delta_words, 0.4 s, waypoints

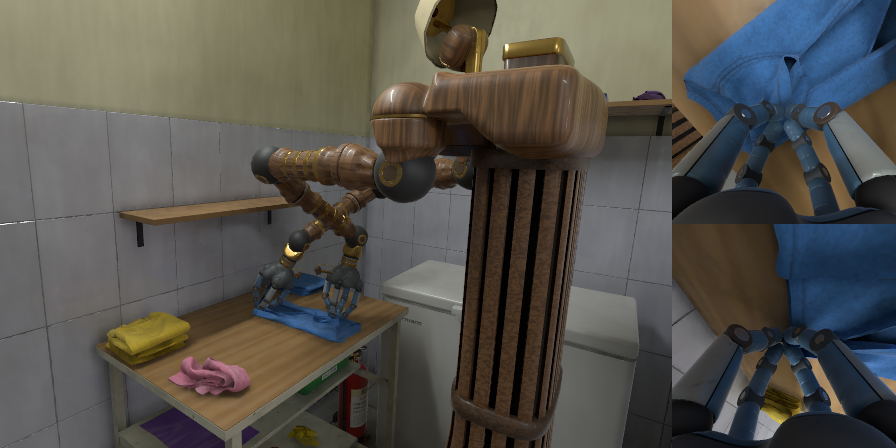R -262 557 1393, -49 87 1, 9 6 -99, 11, tips 0 -17 180, 14 -1 181, 0 14 181, -13 0 180. L 14 552 1313, -23 97 -8, -90 -18 39, 11, tips 0 15 180, 14 0 180, 0 -16 179, -13 0 180. Base. Camera 592, 0 17 98, 100 -3 0

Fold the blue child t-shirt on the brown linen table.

R right 23 down 2 away 41 tipaway 8 tipright 5 open 18t500493499i510501497m501510498r489500498 L right 19 up 2 away 20 open 17t500509499i510499499m500492500r490500499 B500500500
